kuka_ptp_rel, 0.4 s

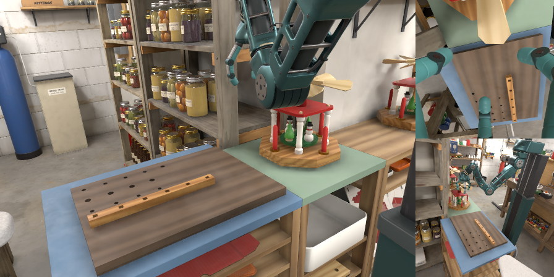R joints 6 32 116 -18 -111 -166, 516 -81 1062, 0 -1 -100, -84 54 0, 91, tips 0 -54 152, 47 27 152, -47 27 152. Torso joints 722. Base. Camera -216 317 1213, 88 -30 -36, -35 -94 -6

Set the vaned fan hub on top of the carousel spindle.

PTP_REL {A1 -8.04, A2 -2.38, A3 2.18, A4 1.65, A5 0.51, A6 -1.24}
GRIP(91.5)
